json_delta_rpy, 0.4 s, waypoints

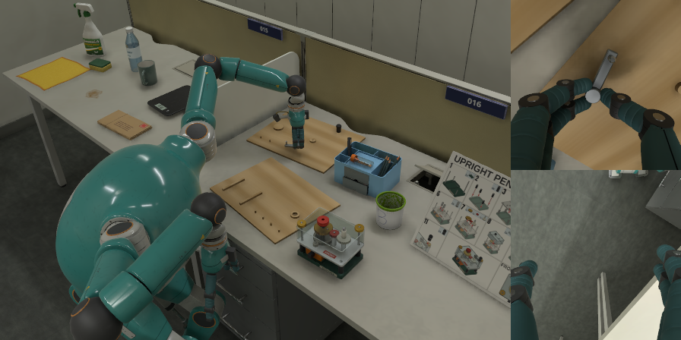R 343 -265 225, 0 0 -100, 0 100 0, 126, tips 0 -75 146, 12 74 147, -12 74 147. L 317 600 48, 1 0 -100, -30 96 0, 7, tips 0 12 145, 12 -12 146, -12 -12 146. Base. Camera 731 -1062 1196, -27 76 -59, 96 28 -7

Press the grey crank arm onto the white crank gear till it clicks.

{"right": {"position": {"x": 0.0, "y": -0.1, "z": 0.0}}, "left": {"position": {"x": 26.5, "y": -53.6, "z": 52.7}, "rotation": {"roll": 0.0, "pitch": 0.4, "yaw": -22.6}, "grip": 0.00, "thumb": {"thumb_x": 0.0, "thumb_y": -9.7, "thumb_z": -4.1}, "index": {"index_x": 0.0, "index_y": 7.4, "index_z": -2.9}, "middle": {"middle_x": 0.0, "middle_y": 7.0, "middle_z": -2.5}}}
